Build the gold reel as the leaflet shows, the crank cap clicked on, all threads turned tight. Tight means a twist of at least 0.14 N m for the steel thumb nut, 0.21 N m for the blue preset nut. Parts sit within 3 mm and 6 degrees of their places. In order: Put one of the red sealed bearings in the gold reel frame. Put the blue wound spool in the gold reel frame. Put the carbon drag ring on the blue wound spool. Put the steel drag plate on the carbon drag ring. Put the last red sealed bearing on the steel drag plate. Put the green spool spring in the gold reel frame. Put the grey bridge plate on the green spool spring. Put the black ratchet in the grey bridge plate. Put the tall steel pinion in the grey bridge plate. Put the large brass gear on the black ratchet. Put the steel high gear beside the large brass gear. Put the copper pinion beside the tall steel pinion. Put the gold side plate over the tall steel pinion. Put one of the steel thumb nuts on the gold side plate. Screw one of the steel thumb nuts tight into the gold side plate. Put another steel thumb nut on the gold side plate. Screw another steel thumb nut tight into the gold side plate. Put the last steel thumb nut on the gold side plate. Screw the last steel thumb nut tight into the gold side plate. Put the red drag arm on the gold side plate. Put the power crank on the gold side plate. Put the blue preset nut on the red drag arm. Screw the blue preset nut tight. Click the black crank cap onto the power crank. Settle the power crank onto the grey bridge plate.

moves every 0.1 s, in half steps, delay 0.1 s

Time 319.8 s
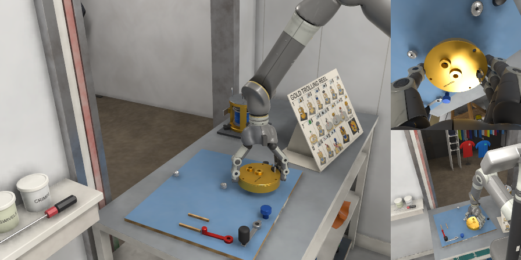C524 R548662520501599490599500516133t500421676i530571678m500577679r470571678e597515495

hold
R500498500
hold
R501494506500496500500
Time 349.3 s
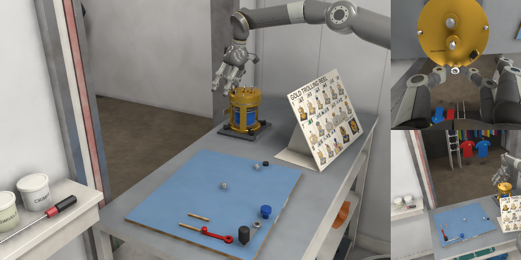C524 R539627650488599512431500428016t500477675i530595677m500517678r470595676e626551583

R497500499500566500500t500512496m500484494
R497500499500548500500t500513496m500482493
Rt500513495m500480492
Rm500481492
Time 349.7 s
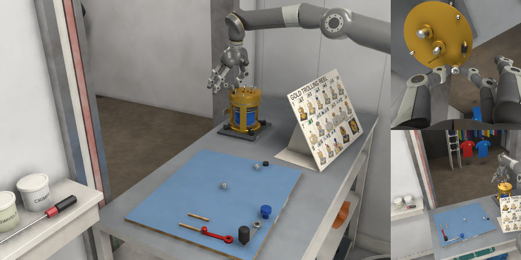C524 R538627650494599516406500466015t500478675i530595677m500517678r470595676e621556580

Rt500511496m500485494
Rt500507498i500499500m500491497r500499500
Rt500506498m500492497
R500502500
Ri500501500r500501500
hold
Rt500507498m500490497
Rm500491497
Rt500508497m500489496
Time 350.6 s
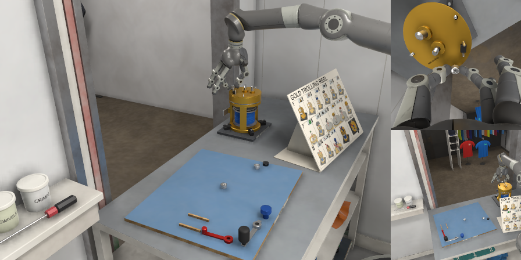C524 R538627650494598516406500467016t500478676i530595677m500517678r470595677e621556580

Rt500506498m500492497
R500502500500498500500t500501500m500498500
R500502500502492499500t500499500m500501500
R500502500503476498500t500497500m500502500
R501502502503458498500t500496500m500504500
R502500503501436497500
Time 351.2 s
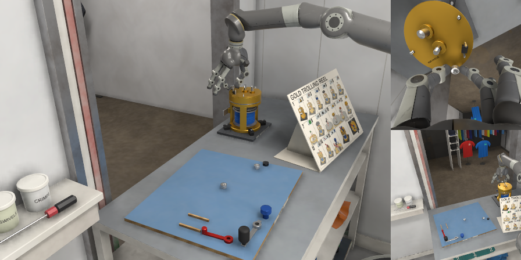C524 R538627650494598517409501459020t500476676i530595677m500519678r470595677e622554580

R502500503500422496500
R500500504500420496500t500501500i500514493m500503500r500514493e513514522
R500500504500426493500t500501500
R502502503500452496500i500510494r500510494
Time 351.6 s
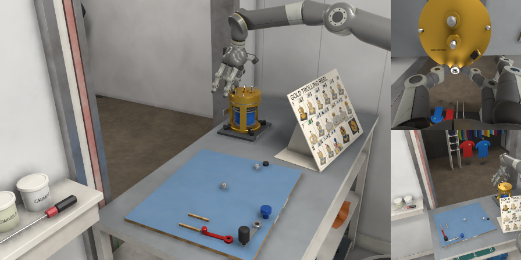C524 R538627650488599512444504417026t500473676i530598675m500522678r470598675e626553583

hold
hold
hold
Rt500503500i500517487m500498500r500517487
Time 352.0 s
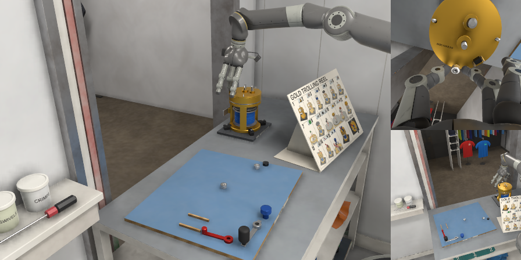C524 R538628651488599510463505407026t500474676i530608670m500523678r470608670e625556584

Rt500505500m500496500
Rt500505500r500513490
Rt500505500m500496500
Rt500501500m500501500
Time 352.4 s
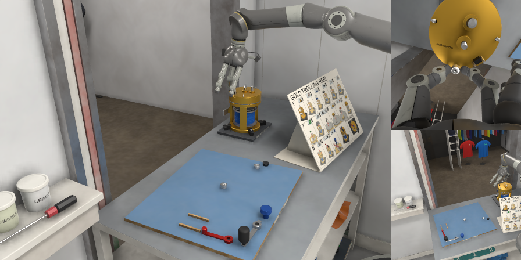C524 R539628651488599510462505407020t500477676i530623658m500521678r470623658e625556584

Rt500503499i500499501m500496499r500499501
Rt500506498i500495505m500491497r500493506
Rt500508497i500493506m500488496r500493506
R500500500500502500500i500492506r500492506
R500500500498520501500t500509497i500492506m500488496r500492506
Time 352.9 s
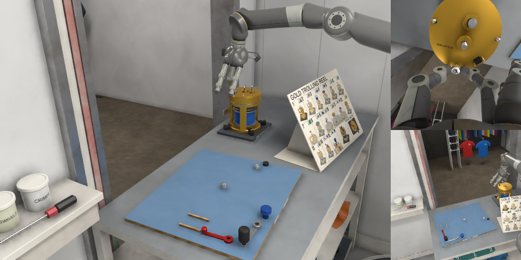C524 R539628651488599510462505408017t500478676i530620661m500519677r470620661e625556584

R500500500495544503500i500492506r500492506
R500500500492572507500t500508497i500492505r500492505
R500500500490594511500i500492505r500492505e486492485
R499500498489602509500i500492505r500492505
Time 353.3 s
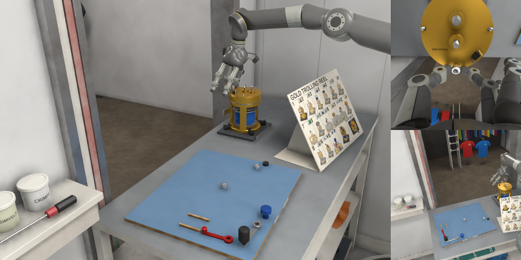C524 R539628651489599510434500424017t500479676i530610668m500519678r470610668e625556584

R497500499490604506500i500492505r500492505
R497502499493570504500i500492504m500487495r500492504
R498502497497526502500
Ri500496502r500496502
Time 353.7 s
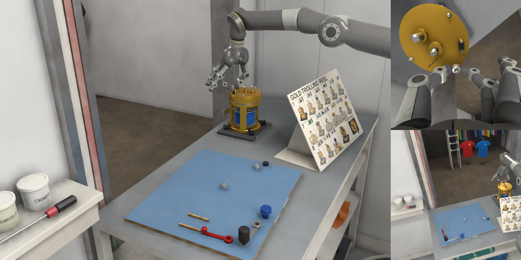C524 R539627651491599511402493482016t500480675i530600674m500519678r470600674e621561581

Ri500496501r500496501
Rt500506498i500497501m500489496r500497501
R499502498500496500500t500502499i500501500m500495498r500501500
R499502498500494500500t500499500i500503499m500501500r500503499
R499502498501482502500t500498500m500502500
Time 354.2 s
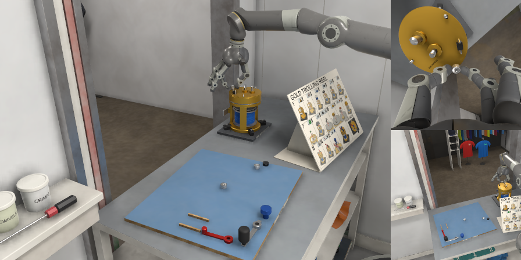C524 R539627651492599511402494483017t500479675i530595676m500520678r470595676e621562581

R499502498501466502500t500497500m500503500
R500502500504448500500t500497500
R498502501507434496500m500502500
R498502501508428493500
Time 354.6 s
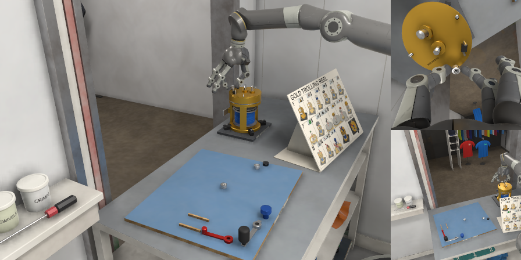C524 R539627651489599510409494460022t500477675i530597675m500523678r470597675e623556581

R499502503508428493500t500498501
R499500503508428493500
R501500502508428493500
R500500500507452496500
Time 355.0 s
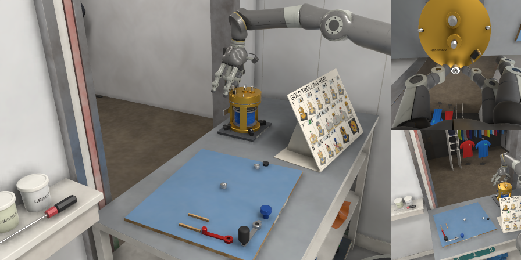C524 R538628651489599510443502418025t500475676i530597675m500524678r470597675e623557582

R500500500503482498500t500501500
hold
Ri500507497r500507497
Rt500502500i500527482m500498500r500527482
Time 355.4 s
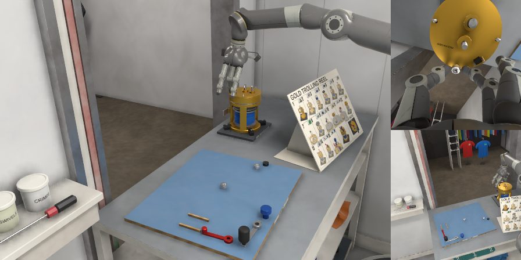C524 R538628651489599510463505407025t500475676i530597675m500523678r470597675e623556582

Rt500505500m500496500
Ri500517487
Rt500500501m500496500
Rt500501500m500499500
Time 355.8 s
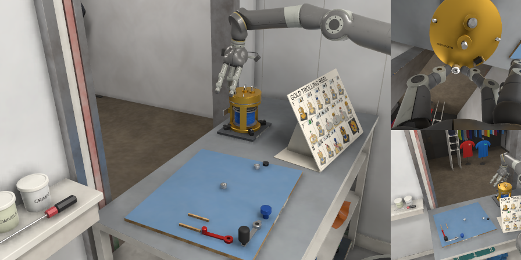C524 R538628651489599510463505407019t500478676i530623659m500521678r470622659e623556582

Rt500504498i500499501m500495498r500499501
Rt500508497i500495504m500491497r500493506
Rt500509497i500492507m500489496
R500500500500502500500i500492506r500492506
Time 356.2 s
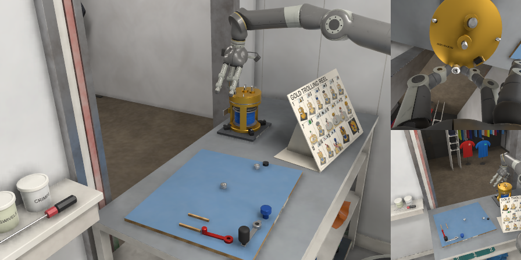C524 R538628651489599510462505407017t500479676i530621660m500519677r470620661e623556582

R500500500497518502500i500492506m500489496r500492506
R500500500496542505500i500492506r500492506
R499500498492570507500i500492505r500492505e497488490
R501500497489592509500i500492505r500492505e488494484
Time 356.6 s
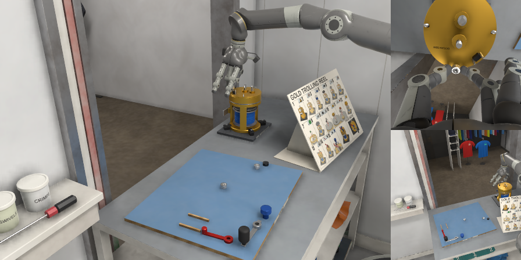C524 R539628651489599510442502418016t500479676i530612668m500519677r470611668e623557582

R499500498489600509500i500493504r500492505
R499500498490600506500i500493504r500492505
R497502499493570504500
R496502498498528501500i500495503m500488496r500497501
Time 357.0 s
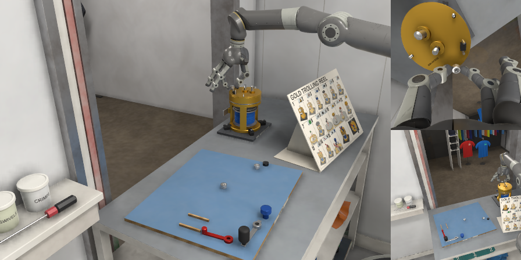C524 R539627651491599511403494477016t500480675i530602673m500519678r470601674e620559580

R498502497498506501500
Rr500499500
Rt500507498i500499500m500490497r500497501
R499502498500496500500t500503499m500495498r500499501
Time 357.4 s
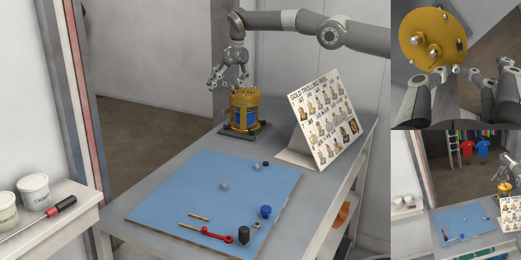C524 R539627651491599511401493484016t500479675i530599675m500519678r470599675e620562580

R499502498500494500500t500499500i500501499m500500499r500501500
R499502498501484502500t500498500m500502500
R499502498503468501500t500497500i500501500m500503500
R500502500504450500500t500497500m500503500
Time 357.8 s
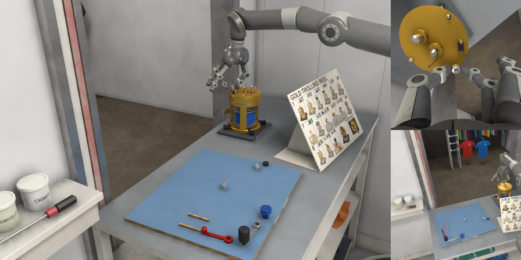C524 R539627651490599511403493475020t500478676i530599675m500521678r470599675e620559580

R498502501505436497500t500497500m500502500
R499502503508428493500
R498502501508426493500t500498500
R500502500508426493500
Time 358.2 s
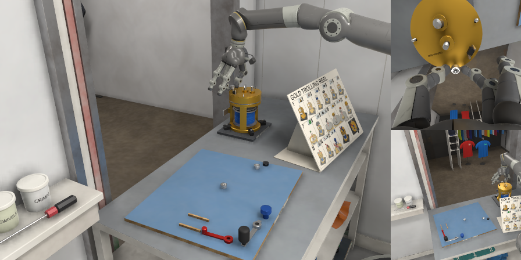C524 R538628651489599510427499432024t500475675i530599675m500523678r470599675e621556580

R500500500508428493500
R501500502507450496500
R500500500503480498500i500503498r500503498
hold
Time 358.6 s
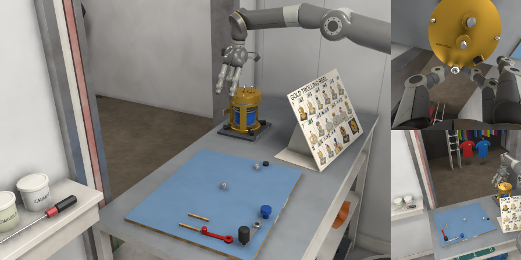C524 R538628651488599510463505407025t500474675i530599675m500523678r470599675e622555581

hold
Rt500501501i500513492m500500501r500515491
Rt500504500i500523484m500496500r500523484
Rt500504500m500496500
